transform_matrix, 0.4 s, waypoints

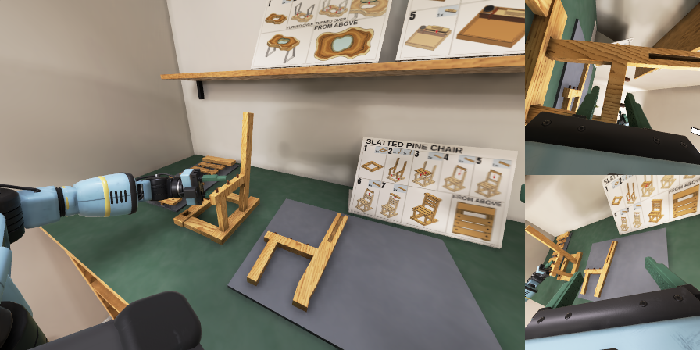R 542 -88 319, 54 63 -56, 55 -77 -33, 110. L 480 494 151, 72 -69 1, -1 1 100, 46. Base. Head 43 26. Camera 202 63 435, 66 61 -44, 68 -73 0
right matrix: 0.638 0.549 0.540 0.542 0.127 -0.767 0.629 -0.088 0.760 -0.333 -0.559 0.319; gripper: 0.110
left matrix: 0.693 -0.006 0.721 0.480 0.721 0.011 -0.693 0.494 -0.004 1.000 0.011 0.151; gripper: 0.046
base: 0.000 0.000 0.000
head: 0.751 0.455

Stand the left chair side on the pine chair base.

left matrix: 0.694 -0.006 0.720 0.456 0.720 0.011 -0.694 0.517 -0.004 1.000 0.012 0.151
base: -0.001 0.001 0.002
head: 0.750 0.455
